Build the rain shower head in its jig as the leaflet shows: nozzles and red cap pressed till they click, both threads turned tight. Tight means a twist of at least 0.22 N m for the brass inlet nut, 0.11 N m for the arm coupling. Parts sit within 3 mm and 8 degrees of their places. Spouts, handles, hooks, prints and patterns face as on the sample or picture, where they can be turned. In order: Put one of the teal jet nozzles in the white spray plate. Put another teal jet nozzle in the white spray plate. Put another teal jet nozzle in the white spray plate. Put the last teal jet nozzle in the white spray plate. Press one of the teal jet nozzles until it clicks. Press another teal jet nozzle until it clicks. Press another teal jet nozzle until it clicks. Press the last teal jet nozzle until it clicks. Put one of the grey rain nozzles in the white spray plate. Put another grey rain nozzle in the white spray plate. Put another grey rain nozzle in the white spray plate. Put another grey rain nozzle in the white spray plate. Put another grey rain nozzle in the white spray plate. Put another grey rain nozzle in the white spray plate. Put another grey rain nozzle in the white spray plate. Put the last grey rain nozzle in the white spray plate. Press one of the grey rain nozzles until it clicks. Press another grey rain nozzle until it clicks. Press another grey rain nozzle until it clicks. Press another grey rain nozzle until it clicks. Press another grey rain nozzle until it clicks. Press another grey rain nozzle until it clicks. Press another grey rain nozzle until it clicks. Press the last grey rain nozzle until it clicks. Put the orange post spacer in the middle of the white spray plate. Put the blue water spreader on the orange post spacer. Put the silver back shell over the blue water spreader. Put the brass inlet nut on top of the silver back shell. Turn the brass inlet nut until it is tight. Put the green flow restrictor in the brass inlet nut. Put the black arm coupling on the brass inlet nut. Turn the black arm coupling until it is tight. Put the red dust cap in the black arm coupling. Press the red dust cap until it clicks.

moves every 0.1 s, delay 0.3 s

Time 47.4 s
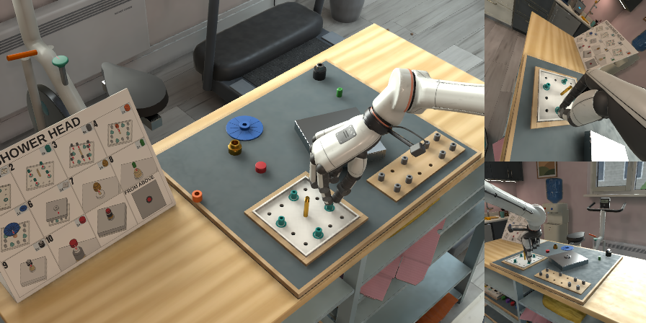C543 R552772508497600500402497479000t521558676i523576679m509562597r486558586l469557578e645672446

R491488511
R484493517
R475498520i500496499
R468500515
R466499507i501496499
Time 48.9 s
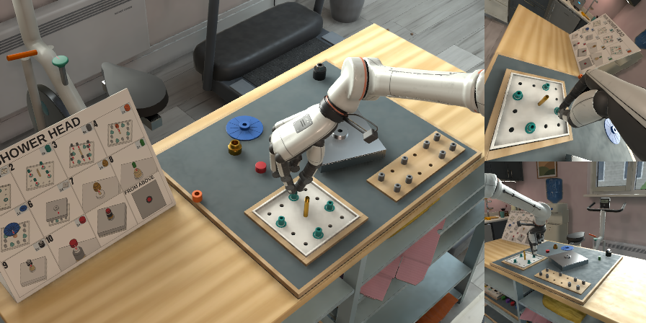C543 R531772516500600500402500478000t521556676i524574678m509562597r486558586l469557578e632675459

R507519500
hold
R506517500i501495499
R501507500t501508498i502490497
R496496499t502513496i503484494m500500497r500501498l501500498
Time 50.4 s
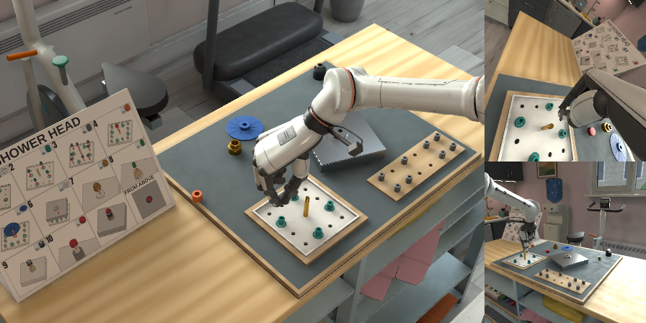C543 R523769501501600500402501478000t521557675i523574678m509563594r486559584l470558576e632675454

R503509500
R505512501
R508515501t501501500
R510520501
R509521501
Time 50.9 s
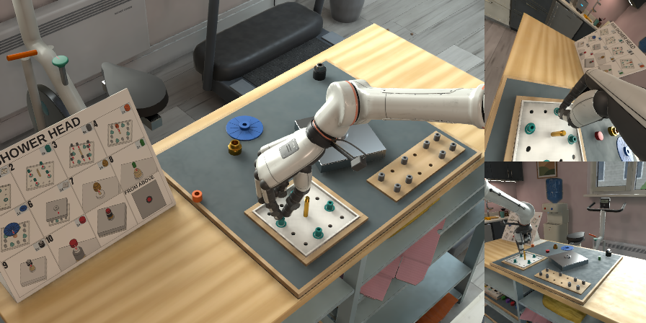C543 R524772496501600500402501478000t521557675i523574678m509562596r486559585l470557578e635674452

R508520501t501504499i502494499m500500501r500499501
Rt501509497i502488496m500500499r499500500l500500499
Rt501513495i503484494m500501497r499501497l500501498
R506518501t501505498i502491497m500500496r500501496l501501497
R502507500t500499500i501496499m500500496r500501496l501501497
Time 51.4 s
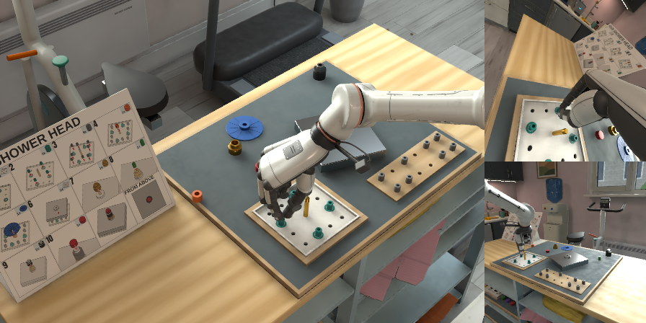C543 R524772496498600500402498479000t521557676i523576679m509562596r486559586l470557578e635674452

R499495499m500500499r500501499l501500499
R501490494m500500501r500500501l500500501
R507489488m500500503r500499503l500499502
R517492481m500500503l500499502
R527497479l501499502
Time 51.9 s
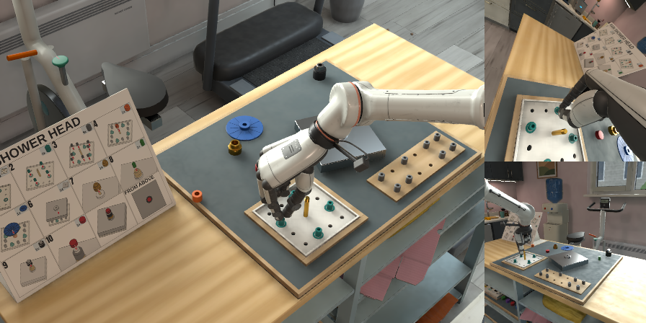C543 R524771496500600500402500478000t521557675i524575679m509563592r486560582l470558574e635674452

R534499485m500500502r500500501
R536500493
R528501500
R518503504
R510505504
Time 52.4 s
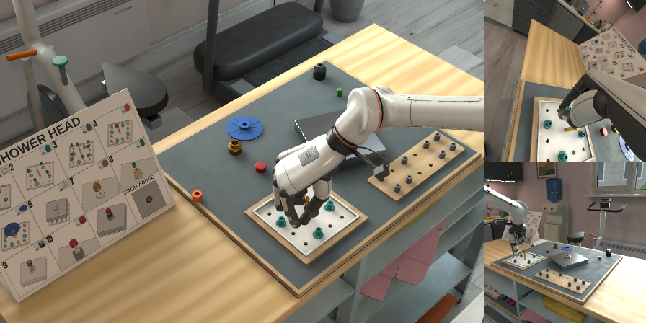C543 R535769488500600500402500478000t521557675i524575679m509563596r486559585l470557577e646672444

R504507502
R503510500
R505512500
R507515501
R509520501
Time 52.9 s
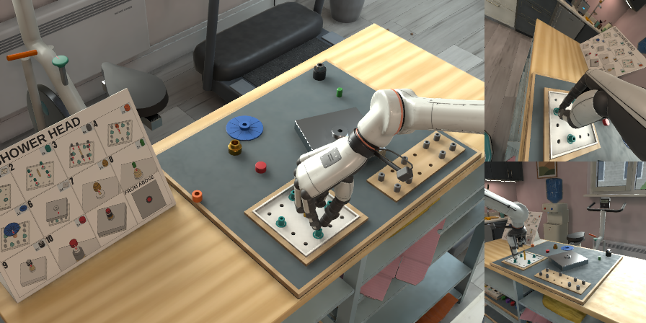C543 R543771488500600500402500478000t521557675i524574679m509563597r486559586l470557578e651672440

R509521501
hold
Rt501506498i502491497
Rt502512496i503485494m500500498r500500498l500501499
R506518500t501510497i502487495m500500496r500501496l501501497
